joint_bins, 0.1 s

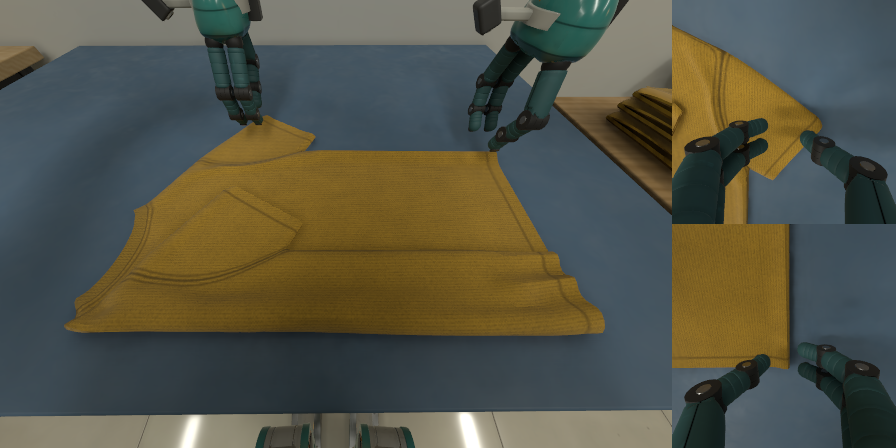R joints 67 56 -63 98 78 -85 55, 461 -212 52, -1 1 -100, 100 0 -1, 27, tips 0 -23 146, 12 22 147, -12 22 147. L joints 73 36 -62 75 -106 89 51, 529 130 49, -2 1 -100, 100 1 -1, 32, tips 0 25 145, 12 -24 147, -12 -24 147. Torso joints 483. Base. Head 0 55. Camera 180 0 228, 57 0 -82, 0 -100 0

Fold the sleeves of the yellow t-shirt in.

128 128 128 127 127 129 127 56 128 128 128 128 128 128 128 128 128 128 126 128 124 128 127 126 65 128 128 128 128 128 128 128 128 128 128 128 128 128 128 128
